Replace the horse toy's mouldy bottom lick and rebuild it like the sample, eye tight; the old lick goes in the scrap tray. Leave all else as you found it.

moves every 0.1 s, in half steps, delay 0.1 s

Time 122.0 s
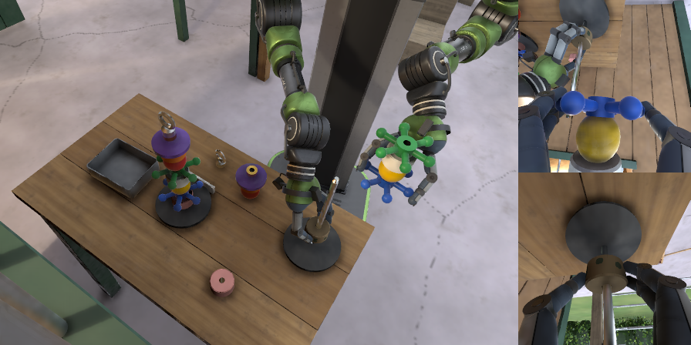C554 R542695354538588470561500579049t500468645i512533647m488534647e518635469 L571653357446556437576500435100t500558646i512440647m488443647e650628463

R501348503
R501348503
R501348503
R501348503
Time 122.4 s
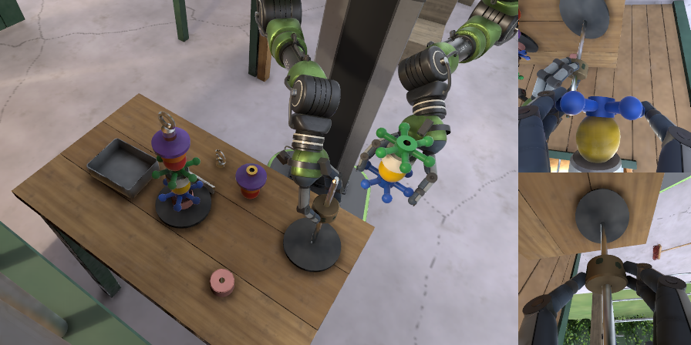C554 R542668354538588470561500579049t500468645i512533647m488534647e519635467 L571654357446556437576500435100t500558646i512440647m488443647e650628463

R502348501
R499354502
R491374500500502500500
R474398497500504500500 Li500523502m500516501
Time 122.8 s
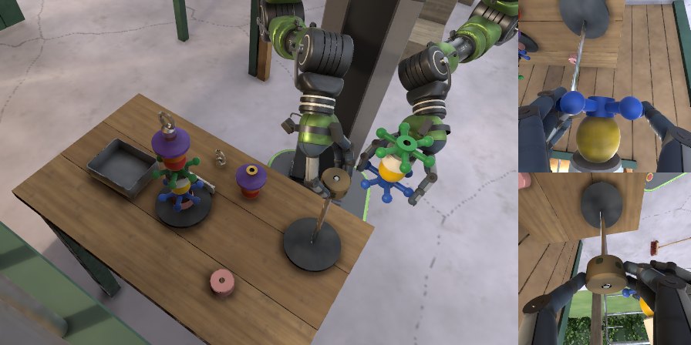C554 R542644353538587470561500579049t500468645i512533647m488534647e520635459 L571653357446556437576500435100t500558646i512440647m488443647e650628463

R440424492500510500500
R405442485500516500500
R375462482500522500500
R359476482500524500500
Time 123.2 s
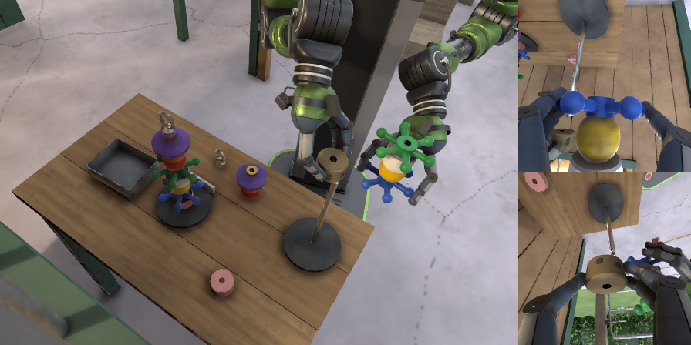C554 R533631352536587468566500575049t500468645i512533647m488534647e519633452 L571653357446556437576500435100t500558646i512440647m488442647e650628463

R352490485500526500500
R351496487500526500500
R352504490500528500500
R352510494499530502500
